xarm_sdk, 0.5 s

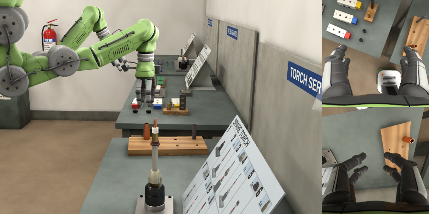R 543 -145 1020, 0 0 -100, 43 90 0, 40, tips 18 -28 147, 18 28 147, -18 28 147, -18 -28 147. L 535 274 1095, 46 0 -89, 0 -100 0, 126, tips 18 74 147, 18 -74 147, -18 -74 147, -18 74 147. Base. Camera 177 -1447 1363, 30 92 -26, 95 -31 1
right.set_servo_cartesian([542.7, -145.1, 1019.7, -179.9, 0.1, 154.2])
right.set_gripper_position(267)
right.move_thumb(18.4, -28.0, 146.8)
right.move_index(18.4, 27.6, 146.8)
right.move_middle(-18.4, 28.0, 146.7)
right.move_ring(-18.4, -28.2, 146.9)
left.set_servo_cartesian([535.0, 274.2, 1095.5, -179.9, -27.4, -0.3])
left.set_gripper_position(850)
left.move_thumb(18.4, 74.0, 146.6)
left.move_index(18.4, -74.0, 146.6)
left.move_middle(-18.4, -74.1, 146.6)
left.move_ring(-18.4, 74.0, 146.6)
base.move(0.0, 0.0, 0.0)

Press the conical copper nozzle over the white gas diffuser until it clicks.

right.set_servo_cartesian([555.2, -104.6, 999.8, -180.2, 0.1, 208.4])
right.set_gripper_position(271)
right.move_thumb(18.4, -28.2, 147.0)
right.move_index(18.4, 28.1, 147.1)
right.move_middle(-18.4, 27.6, 146.6)
right.move_ring(-18.4, -28.4, 146.8)
left.set_servo_cartesian([535.1, 274.0, 1095.3, -179.9, -27.4, -0.3])
left.move_index(18.4, -74.1, 146.5)
left.move_ring(-18.4, 74.1, 146.5)
